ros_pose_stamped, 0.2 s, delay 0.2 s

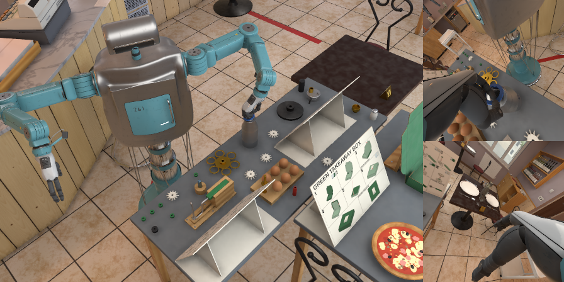R 451 -378 332, 0 0 -100, 100 1 0, 96, tips 15 -12 123, 21 106 124, 4 106 125. L 175 457 187, -14 25 -96, -26 93 27, 0, tips 19 -35 107, 19 -54 108, 7 -44 66. Base. Camera 1462 31 1486, -67 11 -73, 24 97 -7
right_pose: {position: {x: 0.4506, y: -0.3777, z: 0.3322}, orientation: {x: 0.704, y: 0.711, z: 0.002, w: 0.001}}
right_gripper: {position: 0.0960}
right_thumb: {thumb_x: 0.0150, thumb_y: -0.0120, thumb_z: 0.1231}
right_index: {index_x: 0.0212, index_y: 0.1056, index_z: 0.1243}
right_middle: {middle_x: 0.0040, middle_y: 0.1063, middle_z: 0.1253}
left_pose: {position: {x: 0.1754, y: 0.4571, z: 0.1870}, orientation: {x: 0.138, y: -0.980, z: -0.133, w: 0.053}}
left_gripper: {position: 0.0000}
left_thumb: {thumb_x: 0.0186, thumb_y: -0.0352, thumb_z: 0.1067}
left_index: {index_x: 0.0194, index_y: -0.0538, index_z: 0.1081}
left_middle: {middle_x: 0.0065, middle_y: -0.0439, middle_z: 0.0658}
base: {forward: 0.0000, left: 0.0000, turn_left: 0.000}

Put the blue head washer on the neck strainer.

right_pose: {position: {x: 0.4504, y: -0.3779, z: 0.3321}, orientation: {x: 0.704, y: 0.711, z: 0.002, w: 0.001}}
left_pose: {position: {x: 0.1762, y: 0.4569, z: 0.1777}, orientation: {x: 0.139, y: -0.979, z: -0.136, w: 0.059}}
left_gripper: {position: 0.0005}
left_thumb: {thumb_x: 0.0193, thumb_y: -0.0384, thumb_z: 0.1053}
left_index: {index_x: 0.0198, index_y: -0.0508, index_z: 0.1063}
left_middle: {middle_x: 0.0065, middle_y: -0.0439, middle_z: 0.0659}
base: {forward: -0.0002, left: 0.0002, turn_left: 0.000}
